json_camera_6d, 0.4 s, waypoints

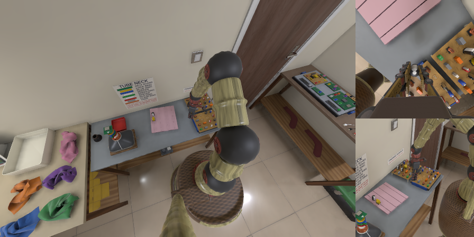R 119 -25 1034, -1 49 87, 38 -81 45, 22. Camera 1001, 0 -48 -88
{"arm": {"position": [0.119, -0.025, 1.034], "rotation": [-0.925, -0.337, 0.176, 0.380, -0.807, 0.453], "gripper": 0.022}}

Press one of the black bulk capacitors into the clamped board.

{"arm": {"position": [0.202, -0.030, 1.037], "rotation": [-0.992, 0.111, -0.063, -0.127, -0.871, 0.474], "gripper": 0.000}}
